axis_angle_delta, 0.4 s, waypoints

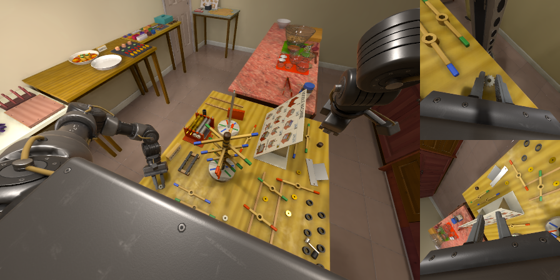R 547 -223 420, 41 -29 -86, -81 32 -49, 26. L 240 359 21, -57 -41 -71, -58 81 0, 23. Base. Head 22 54. Camera 118 28 760, 55 22 -81, 37 -93 0

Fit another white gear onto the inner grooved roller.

right position: 0.0 0.0 0.0
left position: 2.7 -0.2 3.9; rotation: -0.54 -0.82 0.19 10.9; gripper: 0.0
base: 0.0 0.0 0.0
head: -0.1 0.0
